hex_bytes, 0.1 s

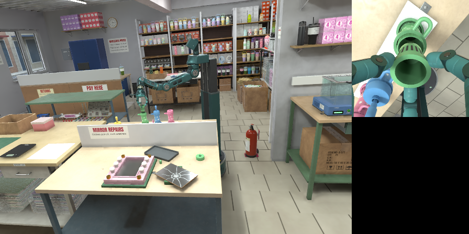R -388 612 2070, -2 100 0, 8 1 100, 44, tips 0 -30 152, 27 15 152, -26 15 152. Base. Camera 827, -3 35 94, 100 9 0

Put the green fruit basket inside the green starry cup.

80080181C7F67EE800CD7800800800800800800800800800800800800
